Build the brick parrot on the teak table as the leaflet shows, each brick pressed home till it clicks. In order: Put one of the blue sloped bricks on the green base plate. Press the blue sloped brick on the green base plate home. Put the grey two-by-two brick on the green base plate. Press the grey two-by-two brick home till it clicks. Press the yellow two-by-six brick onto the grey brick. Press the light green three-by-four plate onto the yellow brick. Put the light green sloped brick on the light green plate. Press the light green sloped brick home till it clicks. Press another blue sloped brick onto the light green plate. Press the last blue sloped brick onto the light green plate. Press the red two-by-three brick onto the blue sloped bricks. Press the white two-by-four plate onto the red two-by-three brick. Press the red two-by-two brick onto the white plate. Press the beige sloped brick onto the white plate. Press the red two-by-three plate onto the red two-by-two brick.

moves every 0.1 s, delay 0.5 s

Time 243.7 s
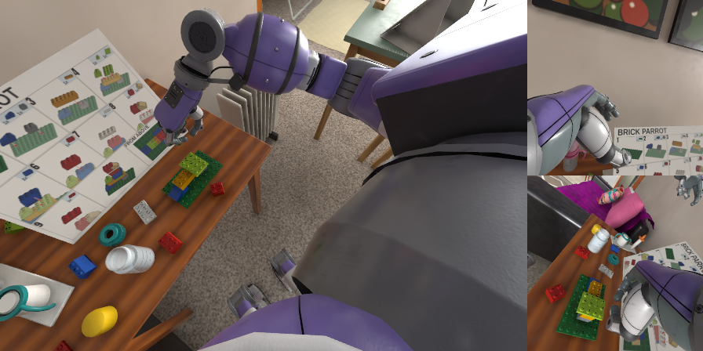C566 R453599319490599506425497434001t517535606i518559608m506544574r490540566e544570325 L367544253518567572584528453058t515491624i524418626m506416625r490460566e412566159 E460566

R510498522502517508500 L480535516489503512500m500499500
R510498521502517508500 L480536516488504511500
R510498521502517508500 L480535515487504509500
R510499522502517508500 L480535515486504508500
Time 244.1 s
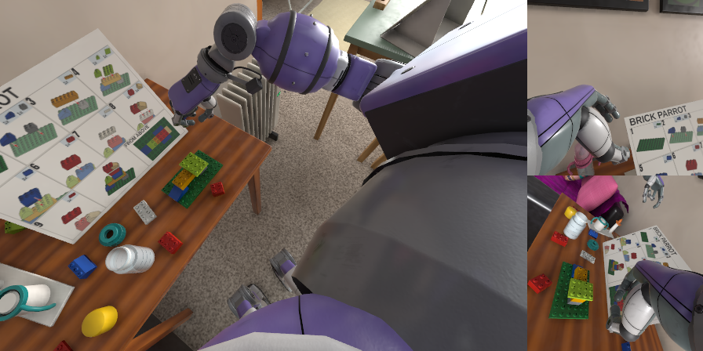C566 R457598329482597513411490455001t517535606i518559608m506544574r490540566e556569322 L358560259505579561575537446050t515485624i524421626m506419625r490459565e410566161 E460566

R510499522501517508500 L482536515486504506500
R510499522501517508500 L483538514485505504500
R509499522502517508500 L485540512485505502500
R509499521502517508500 L489540510485506501500
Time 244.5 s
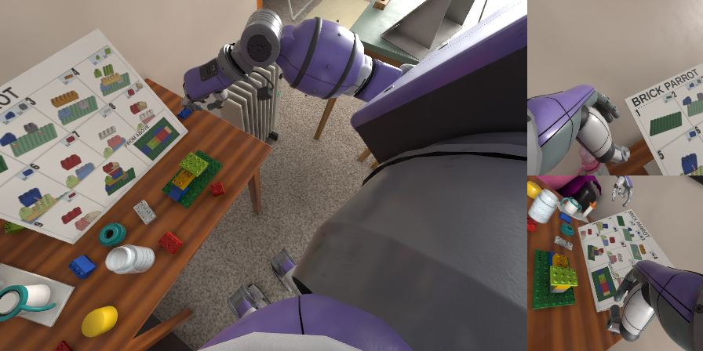C566 R462596340475594522404478481001t517535606i518559608m506544574r490540566e568569318 L348577266493589544564538434052t515487624i524420626m506419625r490459566e404564169 E460566

R510499521502517508500 L492541508485506499500
R509499521502516507500 L495538506486506498500
R509499522502516507500 L497535504487506497500
R509498522502517507500 L499527502490504497500
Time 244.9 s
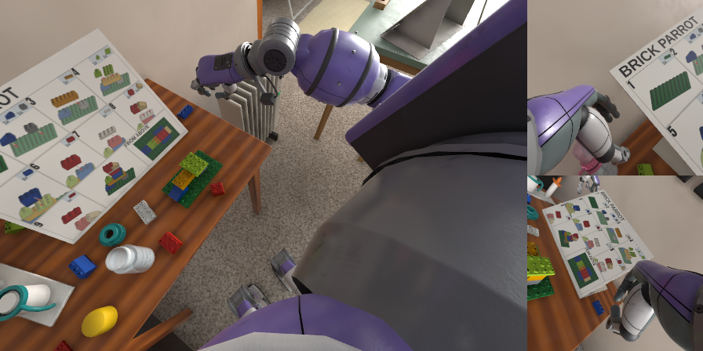C566 R465596349471591529405469502001t517535606i518559608m506544574r490540566e572571314 L340592271488596527557529423053t515487624i524420626m506419625r490459566e401565178 E460566

R510499522502517506500 L500520501494502498500
R509499521500516506500 L500510500
R508498521498516506500
R508498520498516507500 L500501500
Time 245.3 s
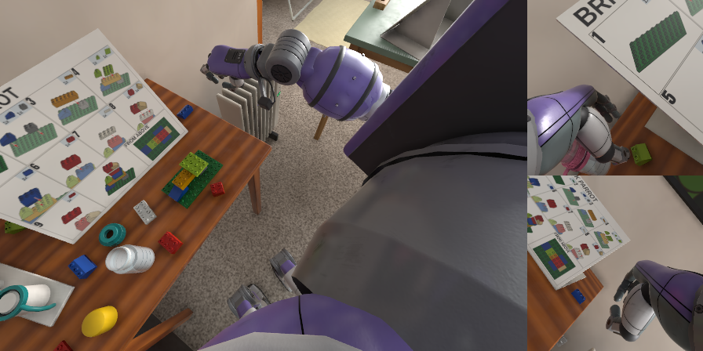C566 R469595358469587539413458524001t517535606i518559608m506544574r490540566e573577306 L337609274491599507550510414053t515487624i524420626m506419625r490459566e398566191 E460566

R507498517498514506500
R504499510498509504500 L500500500
hold
hold
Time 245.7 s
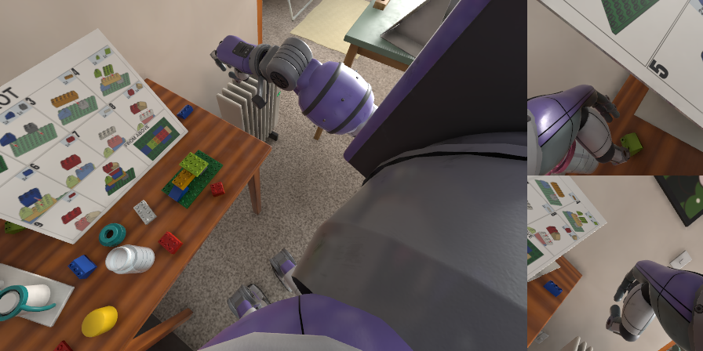C566 R473594368471583547426449543001t517535606i518559608m506544574r490540566e567586298 L337618274494600497546500411053t515487624i524420626m506419625r490459566e398567198 E460566

hold
L499510495499500500500t500495500i500505500m500505500
L499520491499499500500
L499524492t500495500i500505500m500505500
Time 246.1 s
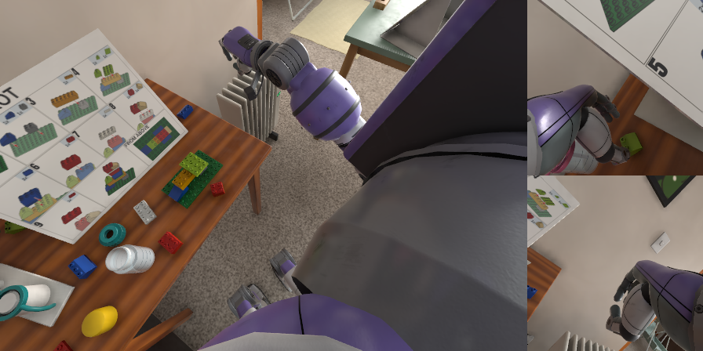C566 R476593375473583550440445558001t517535606i518559608m506544574r490540566e560591294 L337618274494600497547500412053t515487624i524420626m506419625r490459566e398567198 E460566

L499520496t500496500i500506500m500505500
L500514499t500496500i500506500m500505500
L501510500t500496500i500506500m500505500
L500505500t500496500i500506500m500505500
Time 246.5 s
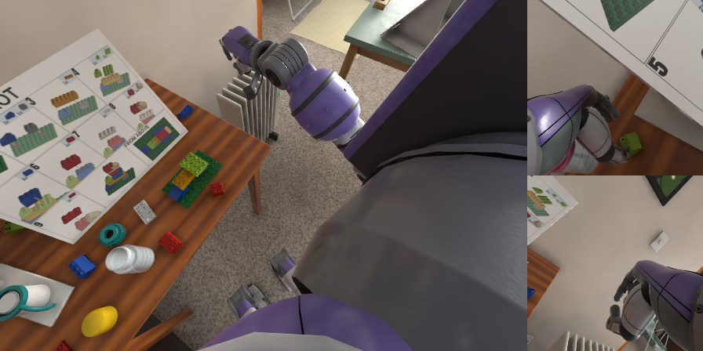C566 R476593375473582550440445559001t517535606i518559608m506544574r490540566e559592294 L336619273494600497547500412051t515486624i524420626m506420625r490459566e398567198 E460566

Lt500496500i500506500m500505500
L500500500t500496500i500506500m500505500
Lt499500500i500502500m500505500
Lt500498499i500503499m500501499
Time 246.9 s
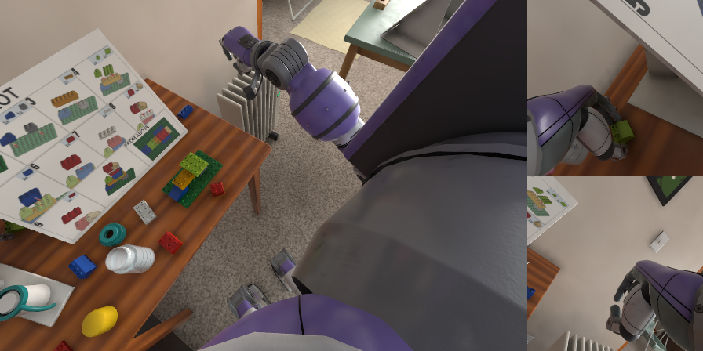C566 R476593375473582550440445559001t517535606i518559608m506544574r490540566e559592294 L336628271494600496547500412038t515481624i524428626m506427625r490459566e400570199 E460566

Lt501481495i498510497m500507497r500500498
L500501500t504464487i497517494m500514493r500500497
L500501500t505455480i497522491m499520491
L500501500i497523491r500500497
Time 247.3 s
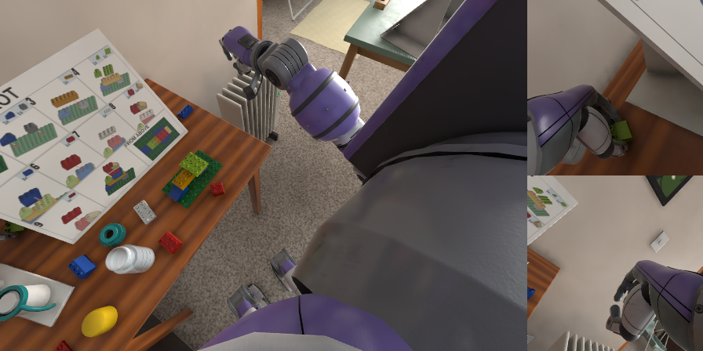C566 R476593375473582550440445559001t517535606i518559608m506544574r490540566e559592294 L336629271494600496547500412029t515478625i524434626m506433626r490459566e400570199 E460566

Lm499520491r500500497
Lt506458481
Li496523491r500499497
L500499500
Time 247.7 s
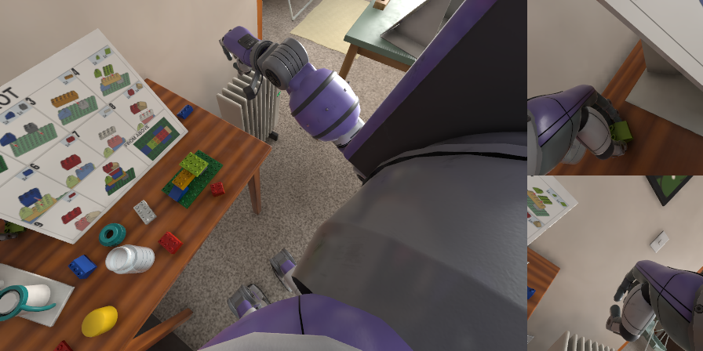C566 R476593375473582550440445559001t517535606i518559608m506544574r490540566e559592294 L336630271494600496547500412026t515476624i524435626m506434625r490459565e400570199 E460566

L500489500
L500477500500501500500r500499497
R500500500 L503468498500506500500
L508466496500512499500
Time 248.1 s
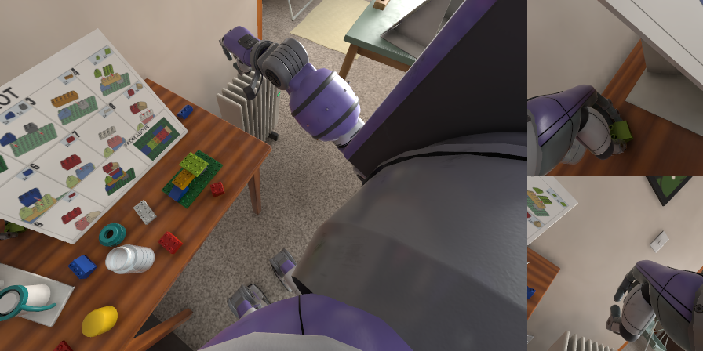C566 R476593375473582550440445559001t517535606i518559608m506544574r490540566e559592294 L336630271494600496547500412025t515475624i525436625m507434625r490459561e400570199 E460566

L514468490500517499500
L519471485500519498500
L523477480499519498500t507457480r500499499
L526481479499519498500
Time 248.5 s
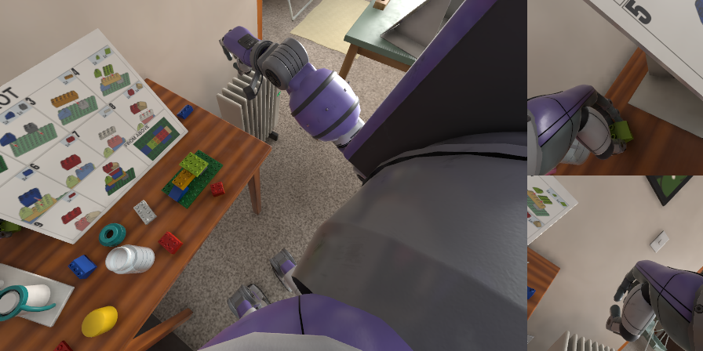C566 R476593375473582550440445559001t517535606i518559608m506544574r490540566e559592294 L336625271494600496547500412025t515475624i525436625m508434625r490458558e400569197 E460566

L529485478500520498500
L530488479500519498500
L532490480500519498500
L534492481500520498500
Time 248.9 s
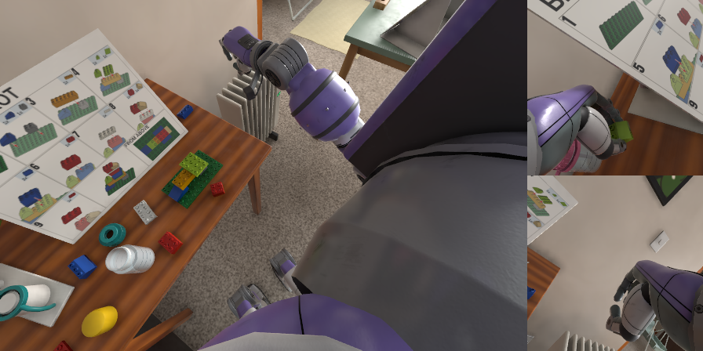C566 R476593375473582550440445559001t517535606i518559608m506544574r490540566e559592294 L342611267494600498526499404025t515475624i525436625m508434625r490458556e397564189 E460566

L534494484500519498500
L536495486500519498500
L537496490500520498500
L537497492500520498500t508457480m497521490
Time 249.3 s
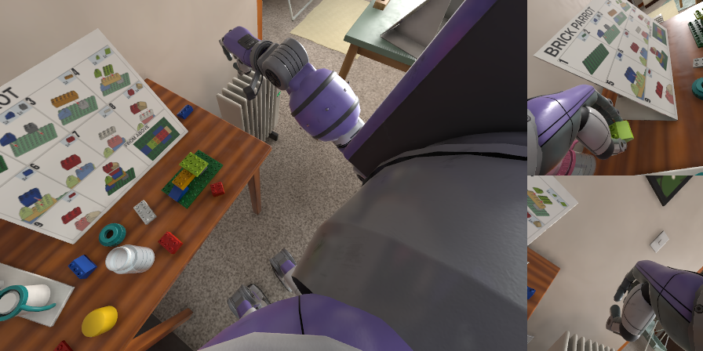C566 R476593375473582550440445559001t517535606i518559608m506544574r490540566e559592294 L354604258495600498499498400025t515475624i525436626m508434625r490457556e398560177 E460566

L538498495500519499500
L538499498500519499500
L540499502500519499500i496524490m500518491
L538499506500519499500
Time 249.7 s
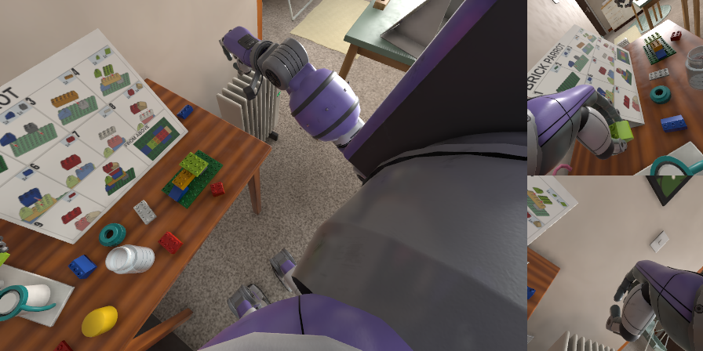C566 R476593375473582550440445559001t517535606i518559608m506544574r490540566e559592294 L369601251496600500471499404025t515475624i525436626m508434625r490457556e400556167 E460566

L538499509500519499500
L537500511500519499500t503456479m500517492
L536501514500519499500
L534501517501519499500t504465484i490529488m501505499
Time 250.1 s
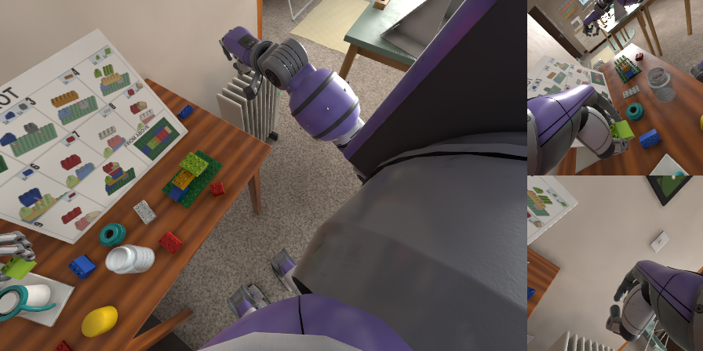C566 R476593375473582550440445559001t517535606i518559608m506544574r490540566e559592294 L385600249497600501445499417025t518476624i524435626m504436624r490457556e401554164 E460566

L533501520501519499500t504474490i491526490m502502500
L531501522500519499500t504475491m502501500
L529502524500519499500m501502499
L529503526501519499500
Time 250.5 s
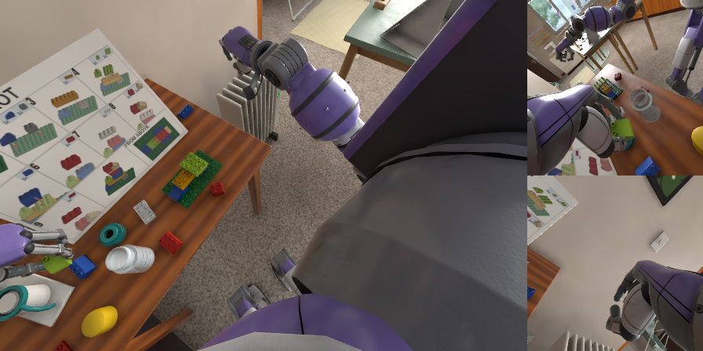C566 R476593375473582550440445559001t517535606i518559608m506544574r490540566e559592294 L401600252498600502424499436018t517471623i529433626m504443621r490457556e401559169 E460566

L527504528501518500500t506470487i492528489m500505498
L525504529501519500500t507466485i492530488m500507497
L523505530501519500500t508463482i492532486m500509496
L522506531501519500500m500507497
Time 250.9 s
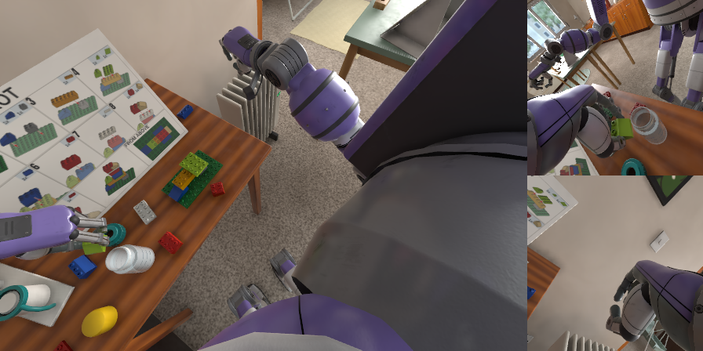C566 R476593375473582550440445559001t517535606i518559608m506544574r490540566e559592294 L415600261499600503408501460018t515470623i529432626m505442623r490457556e400566182 E460566

L520508532501518500500t503463482m501503499
L518509532501518500500m501499501e508494544
L517510533502519500500e507488544
L515511533502519501500t500466483i497534485e511489543
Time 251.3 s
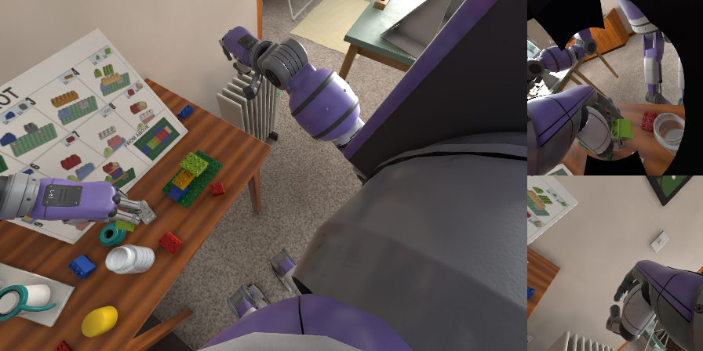C566 R476593375473582550440445559001t517535606i518559608m506544574r490540566e559592294 L428602274501600504400501491018t517471623i522431626m505443622r490457556e403573206 E460566

L514513532502519501500e515489543
L512514527501517501500e514486537
L507516517501512500500e510490524
L502517506501506500500
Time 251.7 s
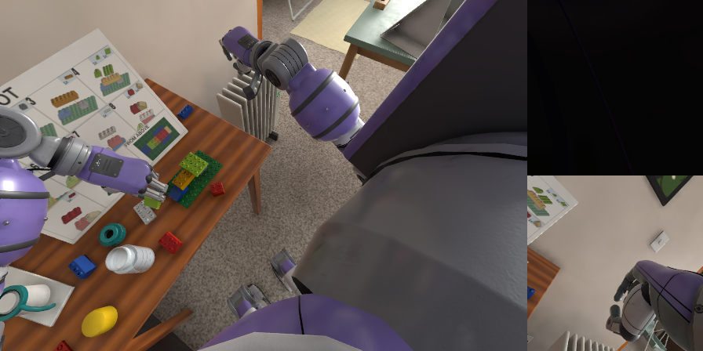C566 R476593375473583550440445559001t517535606i518559608m506544574r490540566e559592294 L436605286502600504401502515014t520468623i523431626m506446621r490457556e406572221 E460566

L499512500t499466484i496535485m500499501
Lt498472488i497532487m500496503
Lt498478491i496530488m501493503
Li494529489m501496502
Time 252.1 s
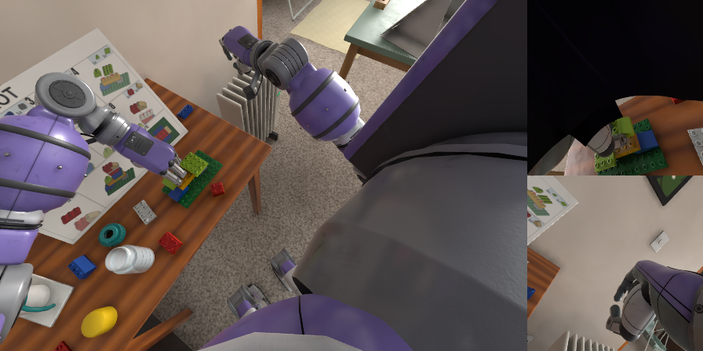C566 R476593375473582550440445559001t517535606i518559608m506544574r490540566e559592294 L442611300503600505409501542015t519468623i523431626m506446621r490457556e412566239 E460566

hold
L499499502499494498500
L498499504497487496500
L496499504496484495500
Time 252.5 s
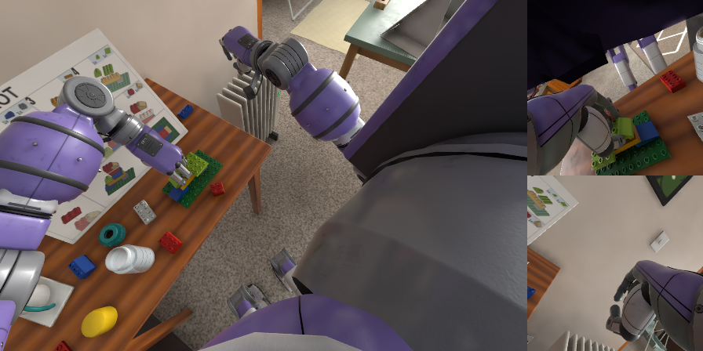C566 R476593375473582550440445559001t517535606i518559608m506544574r490540566e559592294 L442616301503600506412500547016t515468623i526431626m506444622r490457556e413566242 E460566

L496499504497485495500
L498499502498490497500
hold
hold
